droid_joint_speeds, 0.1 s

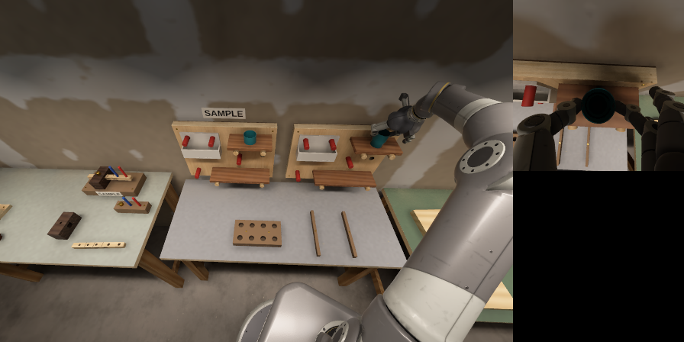R joints 14 45 19 65 -13 53 47, 862 23 493, 44 22 -87, 44 -90 0, 51, tips 0 -39 175, 30 95 176, 0 35 177, -30 95 176. Torso joints 950. Base. Head 28 50. Camera 8 193 1045, 57 30 -77, 47 -88 0

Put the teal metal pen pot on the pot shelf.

[0.02, 0.00, 0.01, 0.06, 0.02, -0.07, 0.01, 0.76, 0.000, 0.000, 0.000, 0.000, 0.000, 0.000, 0.000, 0.000, 0.000, 0.000, 0.000, 0.000, 0.000, 0.000, 0.000, 0.00, 0.00, 0.00]
